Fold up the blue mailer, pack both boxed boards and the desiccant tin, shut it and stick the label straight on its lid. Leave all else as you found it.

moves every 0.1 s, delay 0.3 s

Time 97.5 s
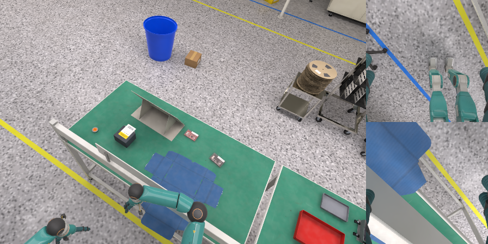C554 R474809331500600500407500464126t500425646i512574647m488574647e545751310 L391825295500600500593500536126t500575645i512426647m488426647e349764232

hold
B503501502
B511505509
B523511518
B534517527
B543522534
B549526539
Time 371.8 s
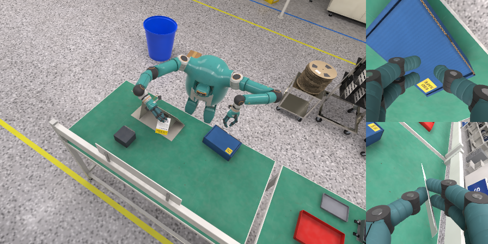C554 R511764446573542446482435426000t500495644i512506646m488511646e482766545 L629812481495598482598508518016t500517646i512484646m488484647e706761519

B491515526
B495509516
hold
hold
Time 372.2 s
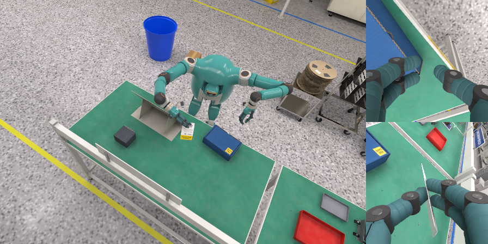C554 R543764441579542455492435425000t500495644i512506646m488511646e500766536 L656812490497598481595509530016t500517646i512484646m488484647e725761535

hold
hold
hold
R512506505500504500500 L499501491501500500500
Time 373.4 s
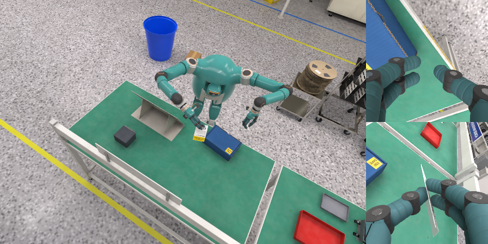C554 R565774447569540440474437427000t500495644i512506645m488511646e489766546 L656813476498599487594506532016t500517646i512484646m488484647e718764524

R522512510501508499500 L497501482501500500500
R522512510501508499500e509489496 L496502482501500500500
R522512510501507498500e505512490 L495503483501499499500
R521511508501507498500e504525486 L494503483502499499500
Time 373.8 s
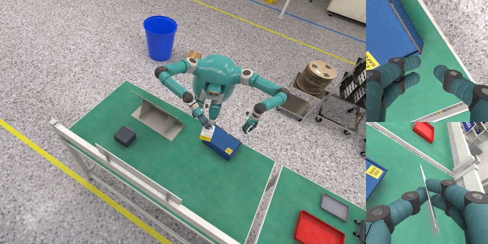C554 R577780452563538432463438431000t500495644i512506645m488511646e491755547 L654814467498599490594505533016t500517646i512484646m488484647e713766518

R520510508500508498500e507525485 L493502483
R526518511500509498500e513527481 L488506480502500500500
R533525515500511498500 L482509474503500500500
R535531516501512498500 L476513471503500500500
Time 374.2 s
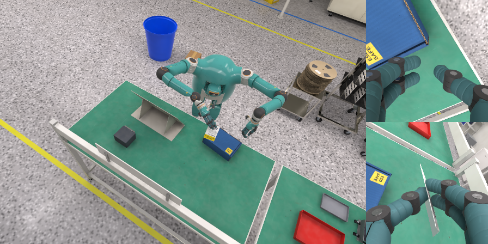C554 R587786456556538427455440434000t500495644i512506645m488511646e494763542 L652815459499600492594503534016t500517646i512484646m488484647e706768513

R532531514500511498500 L473514473502500500500
R531534514500509498500 L471515475503500500500e457505482
R530534514501509498500 L472514476503500499500
R520524510501507499500e527518488 L480509483
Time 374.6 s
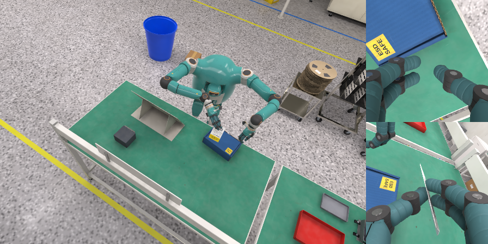C554 R600797462545538419444442441000t500495644i512506645m488511646e505777531 L643819448499600497594502534016t500517646i512484646m488484647e691771504

R508511504500503500500 L492505493500499500500
hold
hold
R500500500
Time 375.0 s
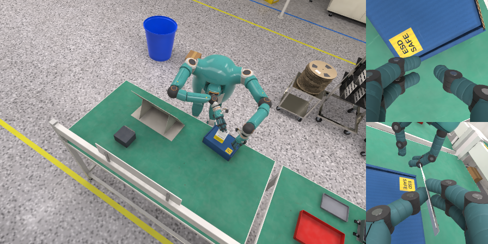C554 R610810466537538415436444448000t500495644i512506645m488511646e516785525 L633825440500600501594500534016t500517646i512484646m488484647e676773500

hold
L500500500
L499500500
hold
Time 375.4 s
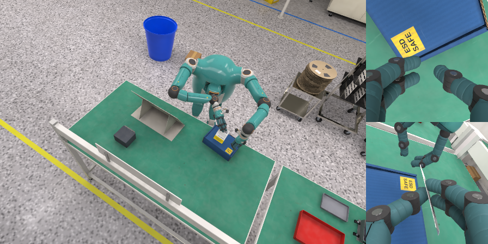C554 R611810466537538415436444448000t500495644i512506645m488511646e516785525 L633824440500600501594500534016t500517646i512484646m488484647e677773500

hold
R501510501
R501519502499501500500
R502523503498501501500
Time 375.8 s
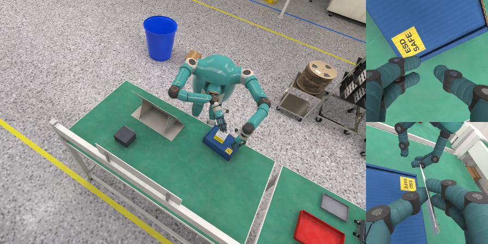C554 R611809466537538415436444448000t500495644i512506645m488511646e516785525 L633825440500600500594500534016t500517646i512484646m488484647e677773500

R503522504e505514500
R505523507498500501500e507514500
R507522509497500502500e509516500
R509523511497500502500e511518499
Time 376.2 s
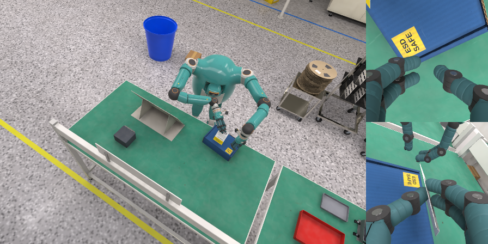C554 R611817467536537414436442449000t500495644i512506645m488511646e517792525 L632825440500600500594500534016t500517646i512484646m488484647e676773500

R508521511497500502500
R508520510498500502500
R507518509
R505517507
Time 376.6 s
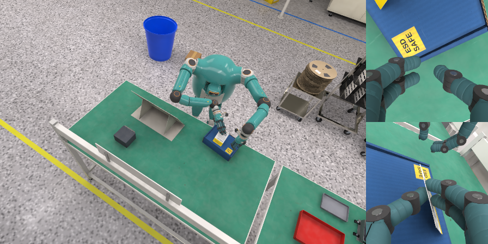C554 R615827471535534413438439451000t500495644i512506645m488511646e521799525 L632825440500600501594500534016t500517646i512484646m488484647e676773500

R504514505e505508501
R502507502
hold
hold
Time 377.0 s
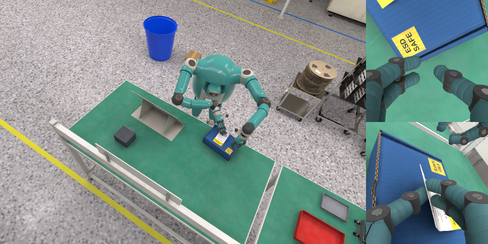C554 R617835475534534412438437452000t500495644i512506645m488511646e524805526 L633824440500600500594500534016t500517646i512484646m488484647e676773500

R501501500500501500500 L486503510500503500500
R501500500500502500500 L473506521500506500500
R501500500500502500500 L468507525500507500500
R501500500500502500500 L468507525500506500500
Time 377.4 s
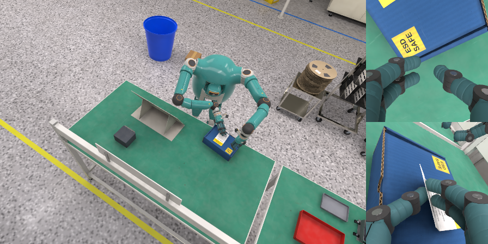C554 R618836475534534412438437452000t500495644i512506645m488511646e525805525 L632825440500600500594500534016t500517646i512484646m488484647e676773500

L467508525500507500500
L469508524500507500500
L474509520501505500500e491502499
L480512515501503501500e493503499
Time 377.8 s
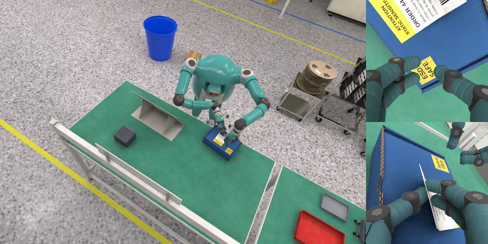C554 R618836475531534411437437454000t500495644i512505645m488512647e526806525 L618828452500600500597500524016t500517646i512484646m488484647e675775500

R500500500 L488515510
L493518506
L496514503500500500500
L498511501
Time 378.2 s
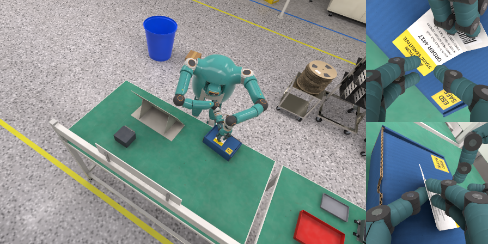C554 R618836475531534411437437454000t500495644i512505645m488512647e526806525 L608832460500600501598500517016t500517646i512484646m488484647e672777499

L499509500
L500508500
L500507500
hold
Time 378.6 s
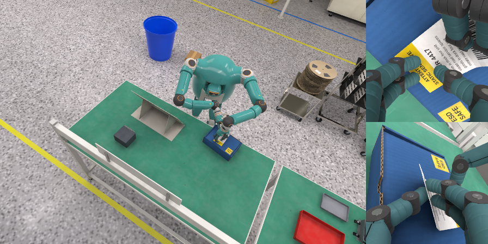C554 R618836475531534411437437454000t500495644i512505645m488512647e526806525 L606838461500600501598500518016t500517645i512484646m488484647e671780499

hold
hold
R500498499t500503499i500496498m500498499
R499498499t500499500i500499500m500499500
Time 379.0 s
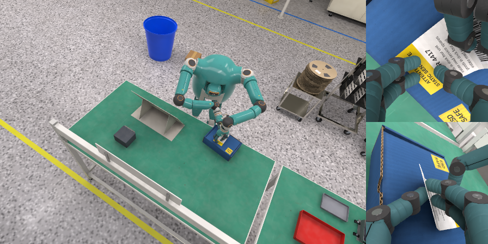C554 R618836475531534411437437454000t500495644i512505645m488512647e526806525 L606839461500600500598500517016t500517645i512484646m488484646e671780499

R499497500t500498500i500501500m500502500
R499496501t500497500i500503500m500503500
R500494504t500497500i500505500m500505500
R501492507t500491500i500509501m500508500 Lm500499501
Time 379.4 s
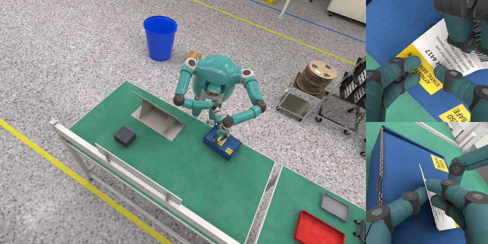C554 R618836475531534411437437454000t500494645i512506645m488512647e526806525 L606839461500600500598500517016t500517645i512484646m488484646e671780499

R504491512t500488500i500510501m500506500
R506489517t500487499i500508501m500503500e505495497 Lt500501501i500498501
R504487523505498498500t500490499e500491497 Li500498501m500497502
R500486528511496496500t500494499e491490500 Lt500501501i500497501m500497502
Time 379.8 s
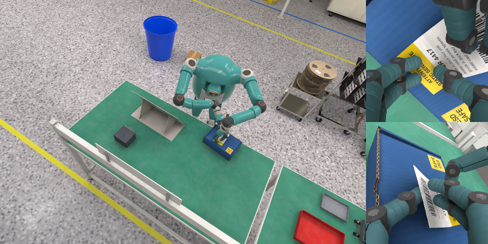C554 R617834476531534411437437455011t500487645i512512646m488518647e526805525 L606839461500600500598500517014t500517645i512486646m488486646e671780499

R490485529514495495500t500497500e479488503 Li500499500m500497501
R478487525515496496500t500499500i500501500e467486507 Lm500496501
R470489520516496495500t500501501e457485512
R466489518516495495500t500502501e451482518 L501505500m500495502
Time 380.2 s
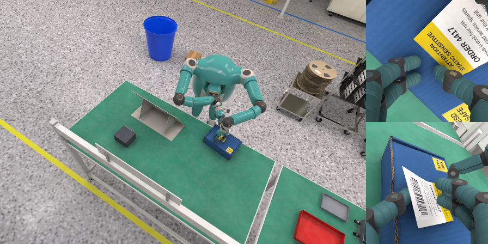C554 R618828487536541416436445446026t500475645i512518646m488519647e522801525 L606839461499600500598501518015t500517646i512484646m488486646e671780499

R463489518516495495500t500503501e449480523
R466489516515496495500t500503500e453479526 Lm500495502
R480494510510497497500t500503500 Lt500502500i500500501m500494502
R494498503t500503500
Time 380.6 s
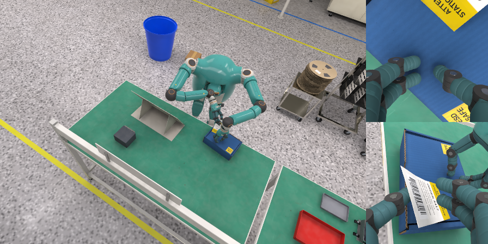C554 R605823497545556430437464431026t500476646i512519647m488519647e502793533 L606839461499600500598501518015t500517646i512484646m488486646e671780499

Rt500503500
Li500499501
Lm500493503
hold
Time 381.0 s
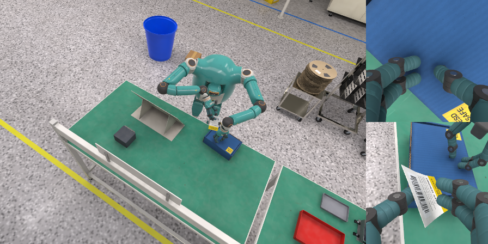C554 R598821502549562439439475425022t500479646i512519647m488519647e495790538 L606839461499600500598501518016t500518645i512484646m488485646e671780499

R499500499
R499500498 Lt500499500m500492502
hold
Rt500499500
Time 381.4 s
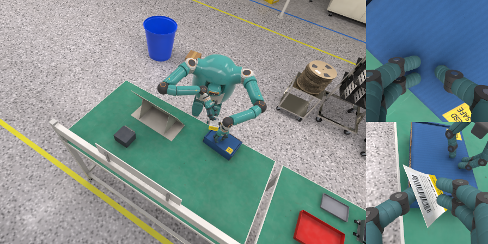C554 R598821501549562439439475425021t500481646i512519647m488519647e495790538 L606839461499600500598501518017t500518645i512484647m488485646e671780499

Lm500492503
hold
hold
R501499500499501502500i500495500m500495500 L501500500
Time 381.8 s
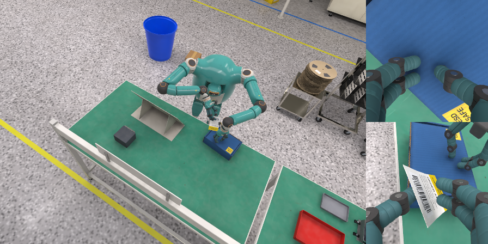C554 R598821501549562439439475425021t500481646i512519647m488519647e495790538 L606839461499600500598501518016t500517645i512484647m488484646e671780499

R502498500498501504500 L502495499i500499500
R503497501498501506500i500495500m500495500 L506491496
R503497501497501508500t500501500i500495500m500495500 L513488491i500500499m500501499
R504497501497501508500i500495500m500495500 L521488486m500505498
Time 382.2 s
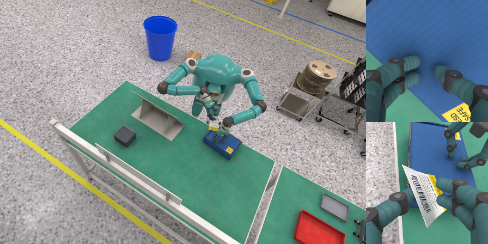C554 R598821501548562438439473426020t500480646i512517647m488517647e497789536 L606838461499600500598501518018t500517645i512484647m488481648e672780499

R504497500497501508500i500495500m500495500 L526490483m500506498
R503498500497501508500i500495500m500495500 L529491481500499500500
R502498500497501507500i500495500m500495500 L529491481
R501498500498501505500i500495500m500495500 L528490482
